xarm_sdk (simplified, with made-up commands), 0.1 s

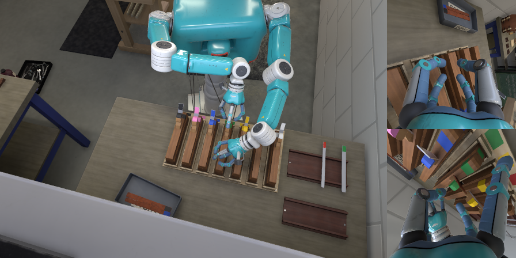R 503 21 177, 53 -16 -83, 28 96 -1, 31, tips 0 -23 123, 92 0 112, 0 22 123, -92 0 113. L 663 -39 143, 15 -75 -64, 29 -59 75, 33, tips 0 23 123, 23 0 123, 0 -23 123, -23 0 123. Base. Camera 998 -87 1126, -43 -5 -90, 3 100 -7
right.set_servo_cartesian([503.2, 20.6, 176.8, -179.5, 33.9, 164.0])
right.set_gripper_position(212)
right.move_thumb(0.0, -22.7, 122.9)
right.move_index(92.0, 0.0, 112.2)
right.move_middle(0.0, 22.2, 122.9)
right.move_ring(-91.7, 0.0, 112.5)
left.set_servo_cartesian([663.5, -39.3, 142.9, 130.4, 7.4, 17.8])
left.set_gripper_position(222)
left.move_thumb(0.0, 23.1, 123.1)
left.move_index(22.7, 0.0, 123.0)
left.move_middle(0.0, -23.2, 123.3)
left.move_ring(-23.1, 0.0, 122.9)
base.move(0.0, 0.0, 0.0)

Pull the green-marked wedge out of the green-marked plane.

right.set_servo_cartesian([503.9, 19.7, 174.2, -179.5, 33.9, 164.0])
right.set_gripper_position(210)
right.move_thumb(0.0, -22.2, 123.1)
right.move_index(95.2, 0.0, 109.2)
right.move_middle(0.0, 21.8, 122.5)
right.move_ring(-94.8, 0.0, 109.5)
left.set_servo_cartesian([663.3, -39.8, 141.2, 130.4, 7.5, 18.3])
left.set_gripper_position(217)
left.move_thumb(0.0, 23.0, 123.1)
left.move_index(23.0, 0.0, 123.1)
left.move_middle(0.0, -22.7, 122.5)
left.move_ring(-22.7, 0.0, 123.1)
